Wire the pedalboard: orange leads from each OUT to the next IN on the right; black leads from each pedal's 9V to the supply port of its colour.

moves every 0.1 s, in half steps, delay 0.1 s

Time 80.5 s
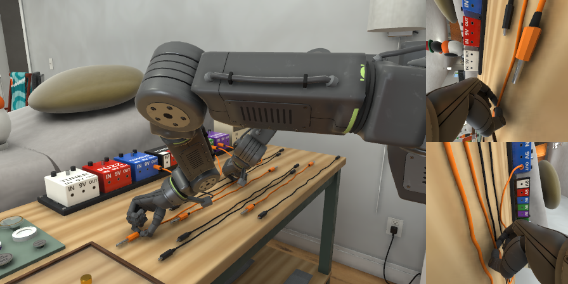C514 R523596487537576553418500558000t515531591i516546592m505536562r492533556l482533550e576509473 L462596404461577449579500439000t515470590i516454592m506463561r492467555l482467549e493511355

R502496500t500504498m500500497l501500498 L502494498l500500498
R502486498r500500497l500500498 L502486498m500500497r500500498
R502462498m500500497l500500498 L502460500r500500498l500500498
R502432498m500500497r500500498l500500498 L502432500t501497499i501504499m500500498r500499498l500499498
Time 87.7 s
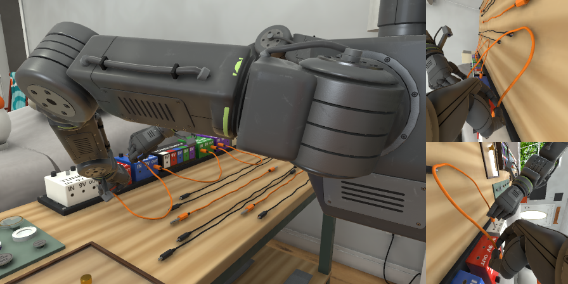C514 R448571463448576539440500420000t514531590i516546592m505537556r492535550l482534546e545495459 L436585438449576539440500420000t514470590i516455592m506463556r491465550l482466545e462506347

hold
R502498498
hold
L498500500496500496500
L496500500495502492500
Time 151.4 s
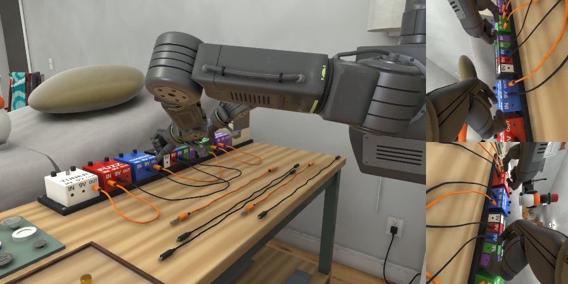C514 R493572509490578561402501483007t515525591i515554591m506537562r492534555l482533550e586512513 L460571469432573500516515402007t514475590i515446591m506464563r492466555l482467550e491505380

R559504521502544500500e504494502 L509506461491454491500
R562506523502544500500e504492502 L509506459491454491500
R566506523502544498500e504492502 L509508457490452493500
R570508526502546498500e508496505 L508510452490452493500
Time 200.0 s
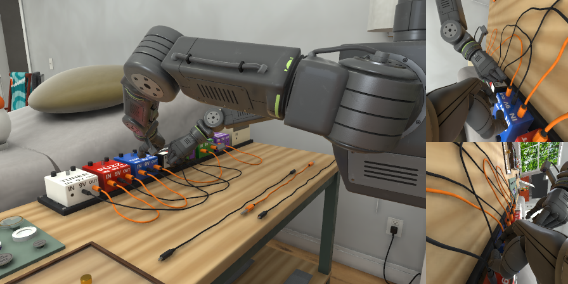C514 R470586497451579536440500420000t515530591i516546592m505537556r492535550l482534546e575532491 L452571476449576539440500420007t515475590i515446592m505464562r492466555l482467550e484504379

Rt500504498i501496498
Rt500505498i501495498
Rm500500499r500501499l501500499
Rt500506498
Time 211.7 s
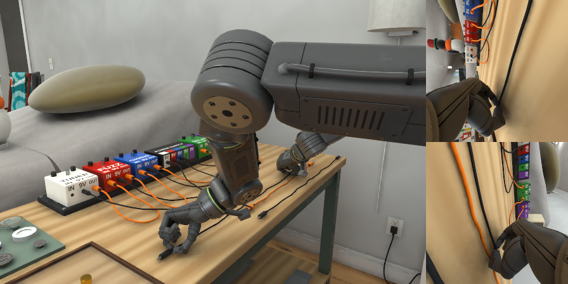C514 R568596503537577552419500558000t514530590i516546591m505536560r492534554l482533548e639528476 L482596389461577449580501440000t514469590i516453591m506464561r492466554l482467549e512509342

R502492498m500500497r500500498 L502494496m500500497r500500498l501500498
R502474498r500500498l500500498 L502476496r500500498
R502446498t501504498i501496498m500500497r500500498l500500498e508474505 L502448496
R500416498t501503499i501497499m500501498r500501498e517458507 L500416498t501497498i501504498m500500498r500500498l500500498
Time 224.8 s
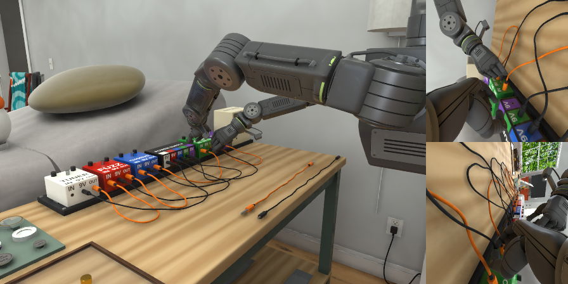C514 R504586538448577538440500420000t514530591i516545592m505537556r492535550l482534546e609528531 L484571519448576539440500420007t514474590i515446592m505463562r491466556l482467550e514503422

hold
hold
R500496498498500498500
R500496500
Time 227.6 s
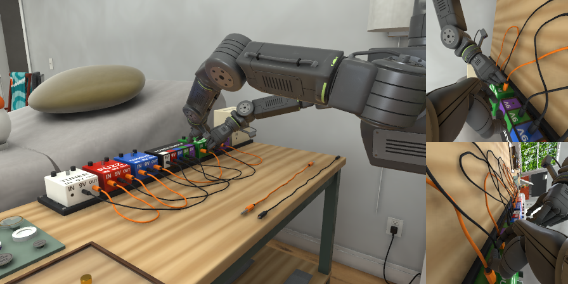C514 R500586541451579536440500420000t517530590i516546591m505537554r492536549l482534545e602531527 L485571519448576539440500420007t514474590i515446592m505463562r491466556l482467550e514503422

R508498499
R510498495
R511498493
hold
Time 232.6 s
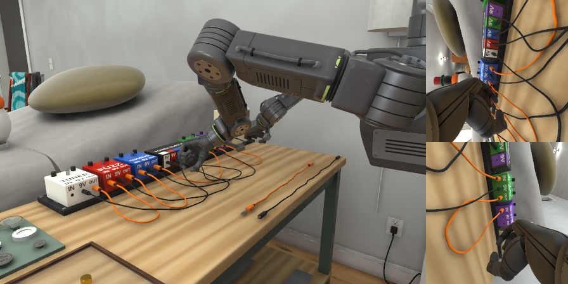C514 R545578542532577555414500550007t514525591i515553591m506536563r492534556l482533550e614507531 L484578461457577453573499432007t514474590i515446592m505463562r491466556l482467550e509497405

B446488501
B440486501
B438485501
B441486501
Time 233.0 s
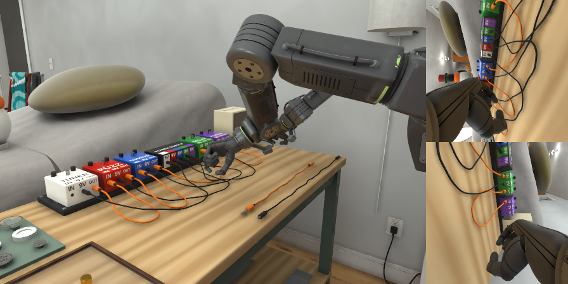C514 R562577534532577556413499550007t514525591i515553591m506536563r492534556l482533550e634507523 L502577452456577453573500432007t514474590i515446592m505463562r491466556l482467550e528497396

B446488501
B455490501
B467492501
B481495501
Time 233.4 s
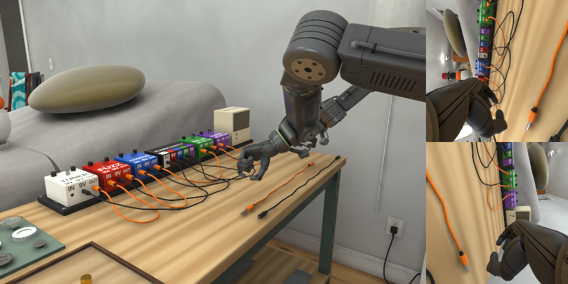C514 R585577524531577556413499550007t514525591i515553591m506536563r492534556l482533550e655507513 L525577442456577453573500432007t514474590i515446592m505463562r491466556l482467550e550498386

hold
R496502500500500498500
hold
hold
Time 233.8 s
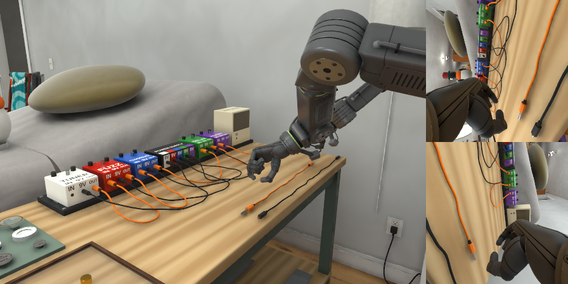C514 R590578522532577556413500550007t514525591i515553591m506536563r492534556l482533550e659507511 L531578440457577453574500432007t514474590i515446592m505463562r491466556l482467550e554498384

hold
hold
hold
hold
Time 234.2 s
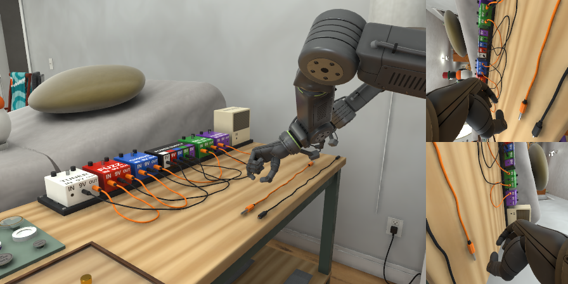C514 R591577521532576556413500550007t514525591i515553591m506536563r492534556l482533550e659507511 L531577439456577453574500432007t514474590i515446592m505463562r491466556l482467550e554497384

hold
hold
R500518502500504500500 L498518498500496500500
R496540506500506500500 L492540497500494500500
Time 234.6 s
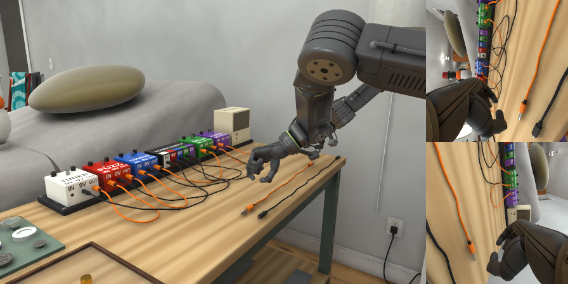C514 R590577521532576556413500550007t514525591i515553591m506536563r492534556l482533550e659507511 L531578439457577453574500432007t514474590i515446592m505463562r491466556l482467550e554498384

R493560510500510500500 L490560499500490500500
R491566509500510500500 L490566499500490500500
R496564506500510500500 L494564500500490500500
R498558502500508502500e473536488 L498558498500492502500e506544525
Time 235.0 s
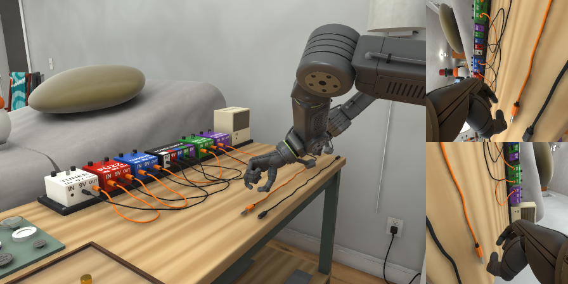C514 R590585523535576554416500553007t514525591i515553591m506536563r492534556l482533550e655512510 L529585439459577451577500436007t514474590i515446592m505463562r491466556l482467550e554504387

R500546498 L500548498e506536521
R502536498 L500536498e507526519
R502524498 L500524498e503520510
R502514498 L500514498
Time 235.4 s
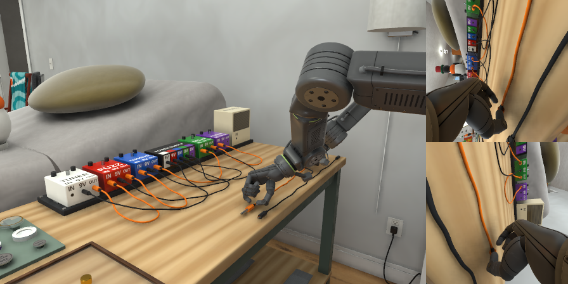C514 R589594523536577553417500556007t514525591i515553591m506536563r492534556l482533550e652517509 L529594439460576449579500439007t514474590i515446592m505463562r491466556l482467550e555510390

R500506498 L502508498
hold
hold
Rt501501500
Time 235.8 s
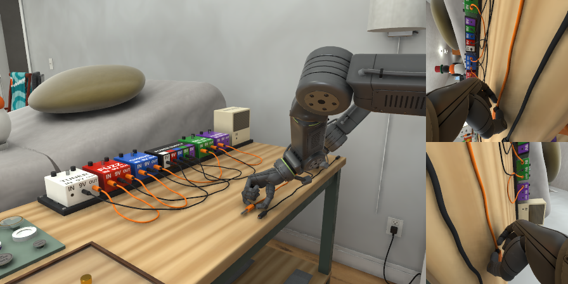C514 R589596523536577553417500556007t514525590i515553591m506536563r492534556l482533550e652518509 L529596439460576449579500438007t514474590i515446592m505463562r491466556l482467550e555511391

Li500501500
hold
Rt501504500i501496500 Lt500496500i500505500
hold
Ri500496500 Li501505500
Rt500502500i500496500 Lt501498500i501505500
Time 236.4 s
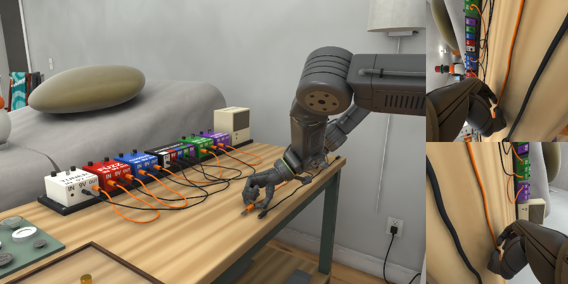C514 R589596523536577553417500556002t514528590i515550591m506536563r492534556l482533550e652518509 L529596439460576449579500438003t514471590i515449592m505464562r491466556l482467550e555511391

Rt500502500i500496500 Lt501498500i501505500
Rt500502500i500496500 Lt500498500i500505500
Rt500503500i500496500 Lt500497500i501505500
Rt500504500i500496500 Lt500497500i501505500
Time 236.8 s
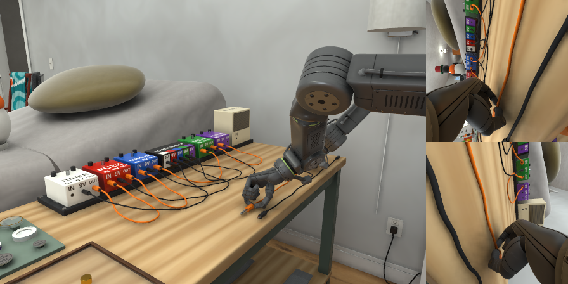C514 R589596523536577553417500556000t514530590i515547591m506536563r492534556l482533550e651518509 L529596439460576449579501438000t515469591i515452592m505464562r491466556l482467550e555511391

Rt500500499i500499500 Lt500499499i500502499
Rt501503498i501496498m500500498r500500498l500500498 Lt501496497i501505497m500500498r500500498l500500498
R502498500t501504498i501495498m500500497 L502500496i501506497m501500497
R502492500r500500497 L502492498r500500497l501500498
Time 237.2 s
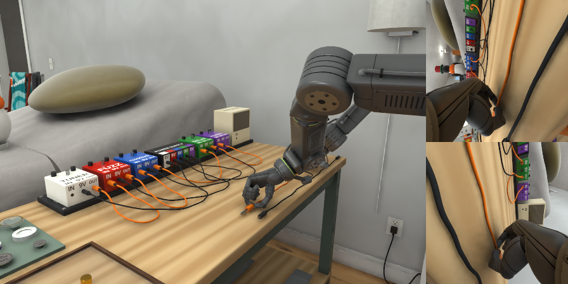C514 R589596523536577553417500556000t514531590i516546591m506536562r492534555l482533549e651518509 L529596439460576449579500438000t515469590i516453592m505463561r492466555l482467549e555511391

R502474498m500500497l501500498 L502474498t500496498m500500497l501500498
R502446498m500500497r500500498 L502446498i500504498m500500497r500500498
R502416498t500503499i500498499r500500498l500500498e510444505 L502416498t500497499i500503499r500500498l500500498e503436488
R502392498m500500498e510418499 L500390496m500500498l500499499e509410487
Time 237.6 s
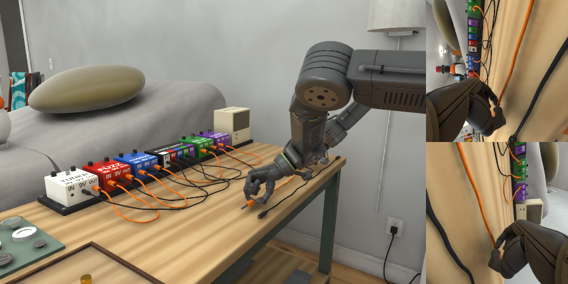C514 R589593523536577553417500556000t514530591i516545592m506536559r492534552l483533547e653516509 L529593439460576449579500438000t515469590i516454592m505463558r492466553l482467547e555509390

R502376498r500501499l500501499e507396490 L500376498r500499499e521392490
R502368498e513394487 L502368498r500499499e527388486
R502372498e514396481 L502372498500498500500e526402480
R502382498500502498500t501504498i501497498e516412481 L502382498e524418478
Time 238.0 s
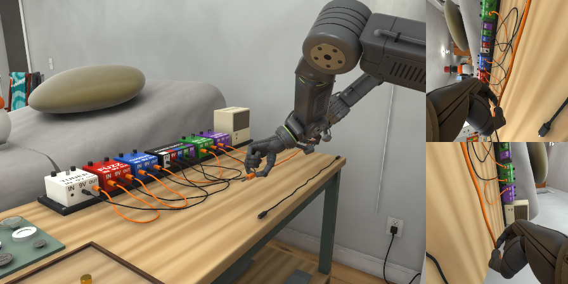C514 R589572523536577553417499556000t514530591i516546592m506537557r492535551l482534546e655501509 L529571439460576450579500438000t515469591i516454592m505463556r492466551l482466546e557493387

R502396498t501503498e514426481 L500398496e527428482
R500412498e512436479 L500414498e529438488
R500436498i500497499e508450481 L500436498e523454492
R500462498 L502462498
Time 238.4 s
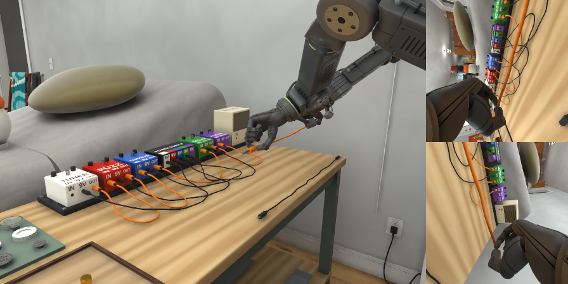C514 R589555523536577553418500557000t515530590i516546591m506536557r492535551l482534546e658488506 L529555439460577449579500439000t515469591i516454592m505463556r492466551l482466546e561479384

hold
hold
hold
R502498498
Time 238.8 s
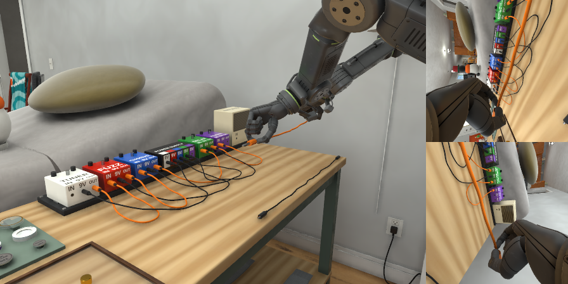C514 R589552523537577553418500557000t515530590i516545592m506536557r492535551l482534546e658484504 L529552439460576449579500439000t515469591i516454592m505463556r492466551l482466546e563476383

hold
B504496500
B512488500
B521478500
B529470499
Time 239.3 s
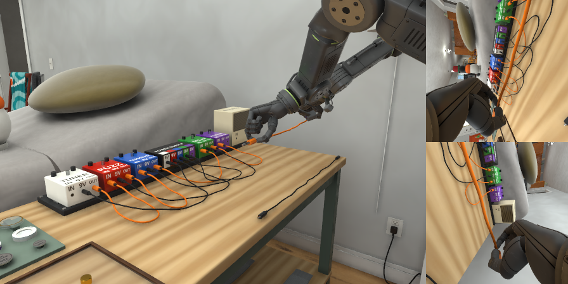C514 R589551525537576553418500557000t515530590i516545592m506536557r492535551l482534546e658484507 L529552441460577450579501439000t515469591i516454592m505463556r492466551l482466546e563476386

B536463499
B541458499
B545454499
B547452499
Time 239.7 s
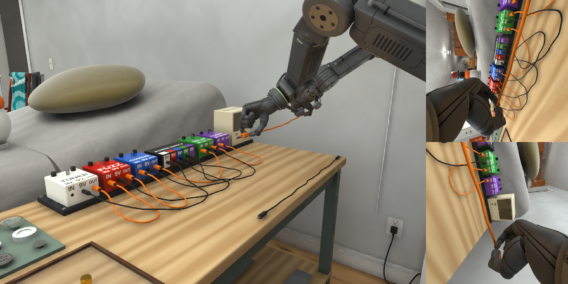C514 R586552546537577553418500557000t515530590i516545592m506536557r492535551l482534546e656484527 L526552462460576449579500439000t515469591i516454592m505463556r492466551l482466546e560476406

B548452499
L502498500 B546453499
B543456499
B538461500
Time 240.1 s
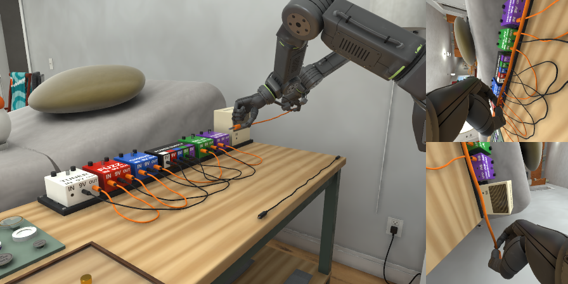C514 R583552571537577553418500557000t515530590i516545592m506536557r492535551l482534546e652484555 L522552487460576449579500439000t515469591i516454592m505463556r492466551l482466546e556476434

B532467500
B525475499
B517483499
B508492500
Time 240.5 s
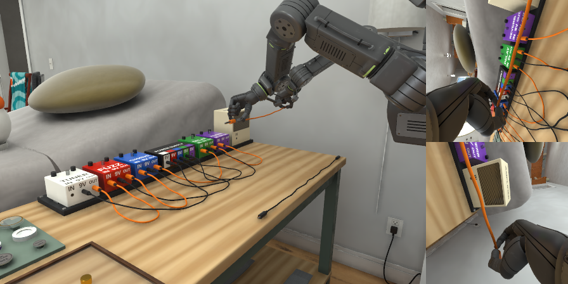C514 R581552594537577552418500557000t515530590i516545592m506536557r492535551l482534546e650483574 L520552511460576449579500438000t515469591i516454592m505463556r492466551l482466546e554476453

hold
hold
hold
hold
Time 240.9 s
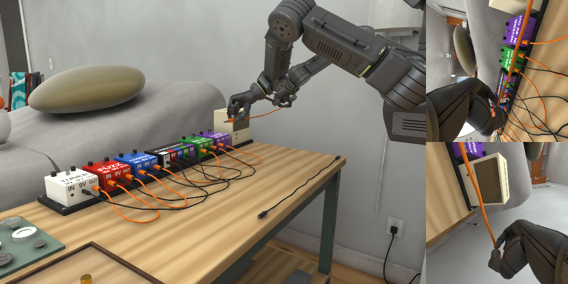C514 R580551596537576553418500557000t515530590i516545592m506536557r492535551l482534546e649483577 L519552513460576449579501438000t515469591i516454592m505463556r492466551l482466546e553476456

hold
hold
hold
hold
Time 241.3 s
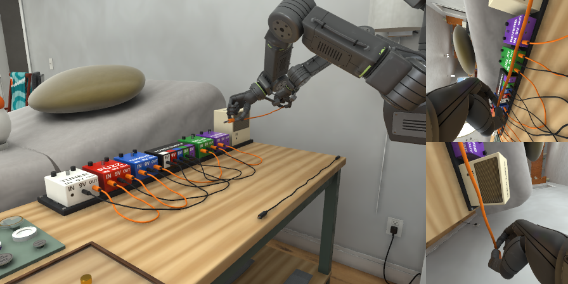C514 R580552597537577553418500557000t515530590i516545592m506536557r492535551l482534546e649484577 L519552513460576449579500438000t515469591i516454592m505463556r492466551l482466546e553476456

R502498498
hold
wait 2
R487498487500490500500 L505498514500510500500
R474500476500478500500 L507500533500522500500
